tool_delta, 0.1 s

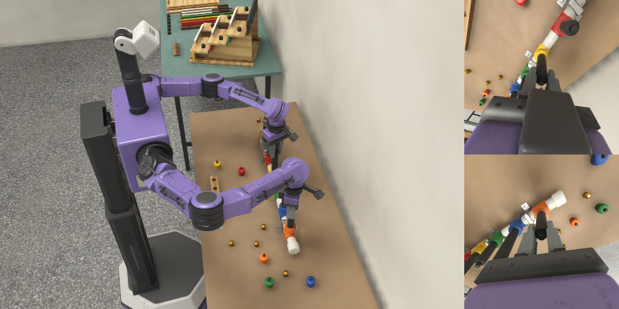R 160 1184 940, 0 100 0, -24 0 -97, 23. L 124 1160 1223, 0 100 0, 84 0 54, 24. Base. Camera 2146, -3 69 72, 100 4 0

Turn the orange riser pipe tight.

R500500500500500567477 L501502500499501433510 B500500500
